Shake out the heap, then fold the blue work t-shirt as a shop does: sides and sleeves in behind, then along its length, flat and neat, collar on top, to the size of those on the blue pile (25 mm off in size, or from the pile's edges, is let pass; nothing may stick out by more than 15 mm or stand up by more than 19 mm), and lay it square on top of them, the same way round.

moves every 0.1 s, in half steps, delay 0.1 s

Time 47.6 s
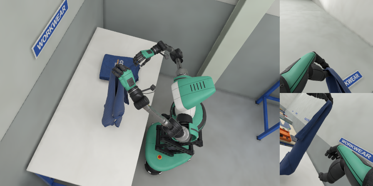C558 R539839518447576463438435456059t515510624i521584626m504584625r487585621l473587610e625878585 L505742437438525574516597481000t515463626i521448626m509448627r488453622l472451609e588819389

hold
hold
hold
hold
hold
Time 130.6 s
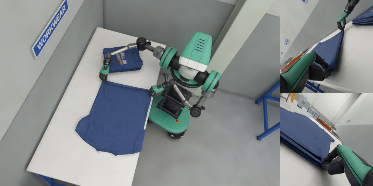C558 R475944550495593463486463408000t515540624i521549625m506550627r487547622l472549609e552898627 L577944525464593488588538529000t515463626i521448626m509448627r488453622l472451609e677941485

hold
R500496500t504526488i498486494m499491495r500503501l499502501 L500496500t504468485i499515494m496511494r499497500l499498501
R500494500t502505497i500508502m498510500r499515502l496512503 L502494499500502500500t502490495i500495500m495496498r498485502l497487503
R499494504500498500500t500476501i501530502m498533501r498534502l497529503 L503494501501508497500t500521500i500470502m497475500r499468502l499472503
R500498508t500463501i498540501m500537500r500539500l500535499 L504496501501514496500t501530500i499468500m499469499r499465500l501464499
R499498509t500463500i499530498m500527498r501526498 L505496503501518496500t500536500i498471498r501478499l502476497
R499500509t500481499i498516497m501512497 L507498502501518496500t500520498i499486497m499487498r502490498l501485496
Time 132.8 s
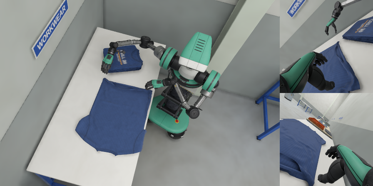C558 R481911555489593466470464412070t515504624i521590625m504589625r488590621l472592608e559898634 L573911521471596501596529495070t514496624i521411626m504411626r488410621l472409609e663925473

R529414499502520499500 L479414473500500506500e475428466
R529416499502520499500 L480416475502502506500e483414457
R529416497502520499500 L479416473501502504500e490406455
R529416497502520499500 L479414473501502504500e494402462
R527422500501520497500e481496487 L482420474499502504500e501408468
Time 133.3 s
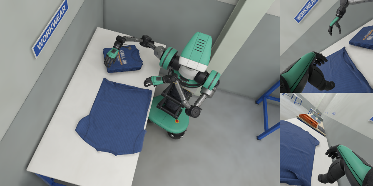C558 R488890555483594470455465418070t515504624i521590625m504589625r488590621l472592608e560897636 L567890514468595502595532494070t514496624i521411626m504411626r488410621l472409609e657906465

R519448500e483504484 L488446483e504440480
R506476500
R500498500500500500500 L498498501501500502500
hold
hold
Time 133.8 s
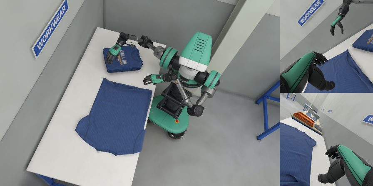C558 R490881555481594471448466421070t515504624i521590625m504589625r488590621l472592608e558896634 L565881512466594502594534494070t514496624i521411626m504411626r488410621l472409609e657893461

B501501498
B503504492
B506509484
B510514475
B514518467
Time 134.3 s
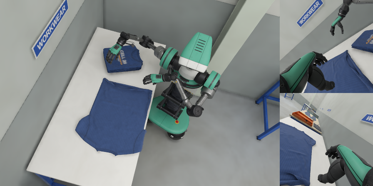C558 R491881558481594472446466423070t515504624i521590625m504589625r488590621l472592608e560896634 L564881512466594503594534491070t514496624i521411626m504411626r488410621l472409609e655894459

B517523458
B520527451
B524531443
B527534436
B530538429
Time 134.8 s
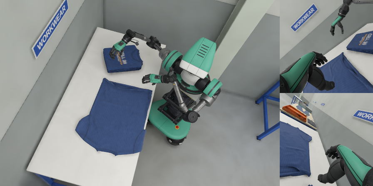C558 R498881570476594475435466433070t515504624i521590625m504589625r488590621l472592608e577896634 L563881513467594508591534476070t514496624i521411626m504411626r488410621l472409609e645894447

B532540424
B534543420
B536544416
B537546413
B539547411
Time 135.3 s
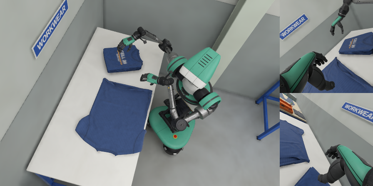C558 R514881588470594483419466453070t515504624i521590625m504589625r488590621l472592608e606896628 L560881515470594517581534452070t514496624i521411626m504411626r488410621l472409609e622894429

L497500499 B539548410
B539548409
B538547410
B538547412
B537545415
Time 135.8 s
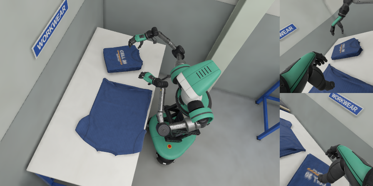C558 R536881602466594493408466480070t515504624i521590625m504589625r488590621l472592608e636896612 L558881518477594525562534429070t514496624i521411626m504411626r488410621l472409609e591894418

B535544418
B534541422
B531539426
B529536432
B525533439
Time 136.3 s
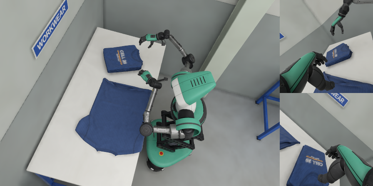C558 R558881608466594502406466506070t515504624i521590625m504589625r488590621l472592608e658896590 L557881521485594531541534415070t514496624i521411626m504411626r488410621l472409609e560894416

B523529446
B519525454
B516521462
B511517470
B508512479
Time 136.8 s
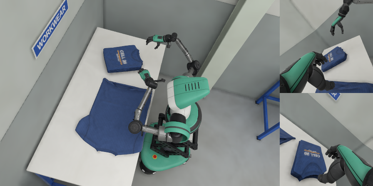C558 R572881608467594508408466521070t515504624i521590625m504589625r488590621l472592608e668896573 L556881523491594533526534410070t514496624i521411626m504411626r488410621l472409609e541894419

B505507488
hold
hold
hold
hold
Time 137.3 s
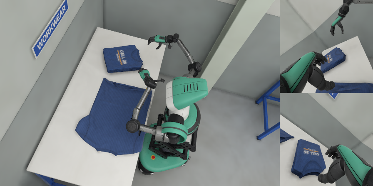C558 R575881608467594509409466524070t515504624i521590625m504589625r488590621l472592608e670896569 L556881524491594533523534409070t514496624i521411626m504411626r488410621l472409609e537894421

hold
hold
hold
hold
L483502472498492501500e489484464
L466506444497486499500e482482436
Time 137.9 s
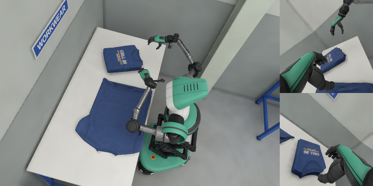C558 R575881608467594509409466524070t515504624i521590625m504589625r488590621l472592608e670896569 L556881524491594533523534409070t514496624i521411626m504411626r488410621l472409609e537894421

L452506425497480499500e485492425
L452508425497480497500e492506433
L452506427495480497500
L455508428495482497500
L455508428496482499500
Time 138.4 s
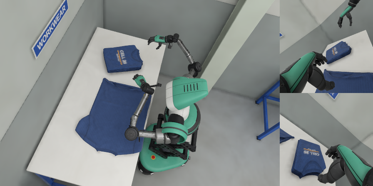C558 R575881608467594509409466524070t515504624i521590625m504589625r488590621l472592608e670896569 L545883507488595530537532413070t514496624i521411626m504411626r488410621l472409609e534893404

L452508427496480499500
L452508427495480497500
L453506429495480497500
L453508429496480499500
L455508428496480499500
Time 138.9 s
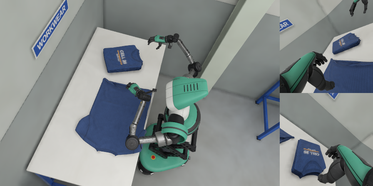C558 R575881608467594509409466524070t515504624i521590625m504589625r488590621l472592608e670896569 L533884489485596525552529420070t514496624i521411626m504411626r488410621l472409609e535895389

L455508428496480499500
L455508430495480497500
L455510430495480497500
L456512432495480497500
L458514433495480497500e525496446
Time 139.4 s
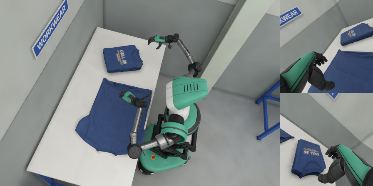C558 R575881608467594509409466524070t515504624i521590625m504589625r488590621l472592608e670896569 L522887472483597519566526429070t514496624i521411626m504411626r488410621l472409609e540896374

L458514433496480495500
L460514433496480495500
L460514433497480497500
L459514435495480497500e523508466
L459514435495480497500
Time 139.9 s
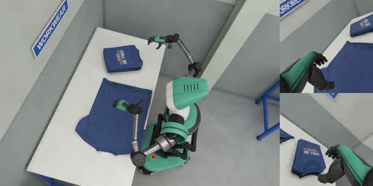C558 R575881608467594509409466524070t515504624i521590625m504589625r488590621l472592608e670896569 L511890455484598514578522441070t514496624i521411626m504411626r488410621l472409609e546896362

L459514435494480495500
L461512437497482497500
L476508457497488499500
L490504482
hold
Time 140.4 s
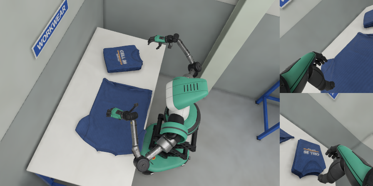C558 R575881608467594509409466524070t515504624i521590625m504589625r488590621l472592608e670896569 L501894439485598509586518453070t514496624i521411626m504411626r488410621l472409609e552897354

hold
hold
hold
hold
R500502500
R496506499
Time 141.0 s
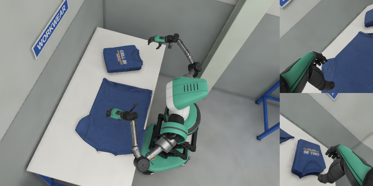C558 R575881608467594509409466524070t515504624i521590625m504589625r488590621l472592608e670896569 L501894439484598508586518453070t514496624i521411626m504411626r488410621l472409609e552897354

R493512498497502499500
R488518495495502497500e492510502
R483524493493502498500e487514504
R477530493493502498500e483516505
R472536490492502496500e483514505
